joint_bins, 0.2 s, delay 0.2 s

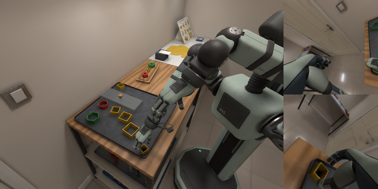R joints 142 -10 13 102 0 -1 -1, 562 -56 905, 1 0 -100, 96 29 1, 46, tips 13 10 105, 20 68 105, 5 69 105, -8 34 56. L joints 156 -2 55 61 73 -42 -30, 519 41 1224, 0 0 -100, -100 0 0, 81, tips 13 10 103, 18 -89 104, 3 -89 105, -11 -90 102. Torso joints 651. Base. Camera 706 310 1547, -27 -73 -63, -94 35 0

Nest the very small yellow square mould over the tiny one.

123 127 127 128 128 133 127 114 128 130 128 128 126 128 128 126 128 128 128 128 128 128 128 128 128 128 128 255 128 128 128 128 128 128 128 128 128 128 128 128 128 128 128 128
